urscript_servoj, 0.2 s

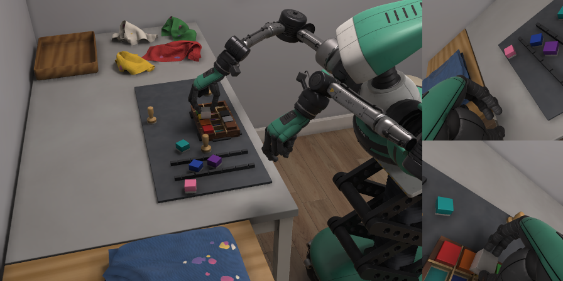R joints 146 71 -112 117 74 -73 57, 577 -286 890, 2 0 -100, 99 -17 2, 27, tips 15 26 125, 24 68 125, 6 68 125, -10 42 56, -22 42 51. L joints 152 50 -100 130 89 -83 80, 463 94 942, -2 0 -100, -100 1 2, 15, tips 15 -32 125, 24 -62 126, 6 -62 125, -10 -40 66, -21 -39 59. Torso joints 91. Base. Camera 860 1093 1721, -17 -81 -56, -97 24 -4
servoj([2.5432, 1.2400, -1.9588, 2.0334, 1.2862, -1.2733, 0.9920]) # right
rq_move(183) # right
set_thumb([0.015, 0.026, 0.125]) # right
set_index([0.024, 0.068, 0.125]) # right
set_middle([0.006, 0.068, 0.125]) # right
set_ring([-0.010, 0.042, 0.056]) # right
set_little([-0.022, 0.042, 0.051]) # right
servoj([2.6462, 0.8677, -1.7388, 2.2671, 1.5547, -1.4552, 1.3907]) # left
rq_move(215) # left
set_thumb([0.015, -0.032, 0.125]) # left
set_index([0.024, -0.062, 0.126]) # left
set_middle([0.006, -0.062, 0.125]) # left
set_ring([-0.010, -0.040, 0.066]) # left
set_little([-0.021, -0.039, 0.059]) # left
set_torso([0.091])
set_base([0.000, 0.000, 0.0000])

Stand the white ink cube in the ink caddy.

servoj([2.5705, 1.4546, -1.9290, 2.1419, 1.3219, -1.2974, 0.7917]) # right
rq_move(223) # right
set_thumb([0.016, 0.040, 0.121]) # right
set_index([0.023, 0.061, 0.124]) # right
set_middle([0.006, 0.062, 0.123]) # right
set_ring([-0.010, 0.041, 0.057]) # right
set_little([-0.021, 0.041, 0.052]) # right
servoj([2.6467, 0.8672, -1.7388, 2.2676, 1.5542, -1.4561, 1.3914]) # left
rq_move(214) # left
set_thumb([0.015, -0.032, 0.124]) # left
set_ring([-0.010, -0.040, 0.065]) # left
set_base([0.000, 0.000, 0.0001])
